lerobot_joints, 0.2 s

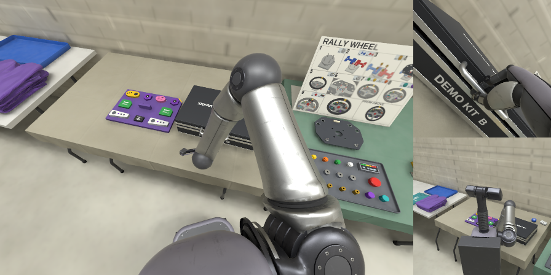R joints 116 3 22 121 44 78 -14, 479 -133 82, 37 -22 -91, 78 -47 43, 0, tips 14 39 103, 20 43 105, 6 39 102, -8 37 47. Torso joints 744. Base. Head -14 57. Camera 121 -19 663, 52 -13 -84, -25 -97 0
{"j1.pos": 116.1, "j2.pos": 3.1, "j3.pos": 21.6, "j4.pos": 121.4, "j5.pos": 43.6, "j6.pos": 78.5, "j7.pos": -14.0, "grip.pos": 0, "thumb_x.pos": 14.1, "thumb_y.pos": 38.8, "thumb_z.pos": 103.1, "index_x.pos": 20.3, "index_y.pos": 43.0, "index_z.pos": 105.4, "middle_x.pos": 5.8, "middle_y.pos": 38.8, "middle_z.pos": 101.5, "ring_x.pos": -8.3, "ring_y.pos": 36.5, "ring_z.pos": 47.1, "t1.pos": 743.6, "forward.pos": 0.0, "left.pos": 0.0, "turn_left.pos": 0.0, "pan.pos": -14.3, "tilt.pos": 57.3}

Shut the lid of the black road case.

{"j1.pos": 115.5, "j2.pos": 2.8, "j3.pos": 21.7, "j4.pos": 121.5, "j5.pos": 43.6, "j6.pos": 79.0, "j7.pos": -13.5, "grip.pos": 0, "thumb_x.pos": 15.2, "thumb_y.pos": 64.3, "thumb_z.pos": 88.3, "index_x.pos": 14.3, "index_y.pos": 24.7, "index_z.pos": 96.3, "middle_x.pos": 3.9, "middle_y.pos": 32.8, "middle_z.pos": 97.6, "ring_x.pos": -8.2, "ring_y.pos": 36.6, "ring_z.pos": 47.1, "t1.pos": 743.6, "forward.pos": 0.1, "left.pos": -0.2, "turn_left.pos": 0.0, "pan.pos": -14.4, "tilt.pos": 57.2}
